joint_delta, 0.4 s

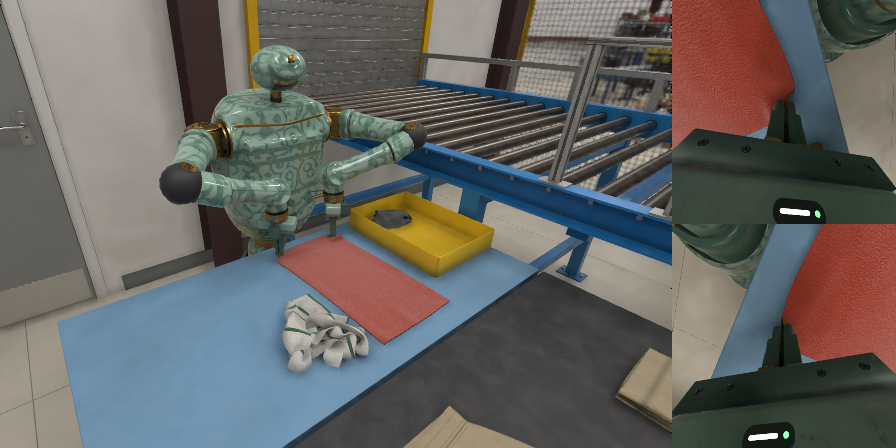R joints 102 35 -119 139 -131 78 -50, 290 -122 24, -6 7 -100, 72 69 0, 3. L joints 104 22 -119 137 -133 82 -35, 291 90 24, 1 1 -100, -78 63 0, 3. Torso joints 263. Base. Camera 1189 -631 655, -69 56 -46, 62 78 3

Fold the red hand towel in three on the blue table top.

R582518615399669591556497 L574569615410669566525497 B500500500
